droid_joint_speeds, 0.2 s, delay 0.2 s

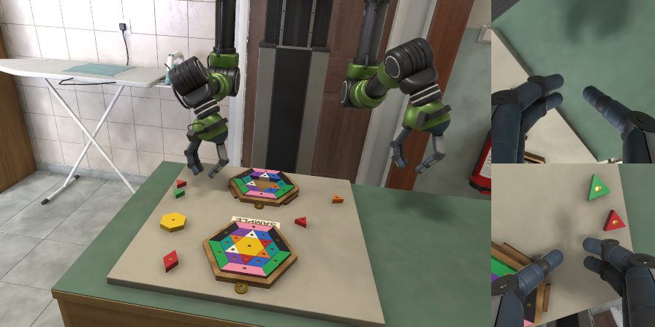R joints 2 -8 118 33 -96 109, 430 -188 901, 4 -10 -99, -26 -96 9, 21, tips 0 -19 145, 12 19 146, -12 19 147. L joints 5 -7 130 -29 -94 -140, 422 303 978, 0 -1 -100, 58 81 -1, 21, tips 0 20 145, 12 -19 147, -12 -18 147. Torso joints 684. Base. Camera 1164 6 1307, -89 -11 -45, -15 99 5

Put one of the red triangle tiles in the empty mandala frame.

[0.14, 0.00, -0.02, 0.03, 0.06, 0.07, 0.83, 0.000, 0.000, 0.000, 0.000, 0.000, 0.000, 0.000, 0.000, 0.000, 0.00, 0.00, 0.00, 0.00, 0.00, 0.00, 0.83, 0.000, 0.000, 0.000, 0.000, 0.000, 0.000, 0.000, 0.000, 0.000, 0.000, 0.000, 0.000, 0.00]
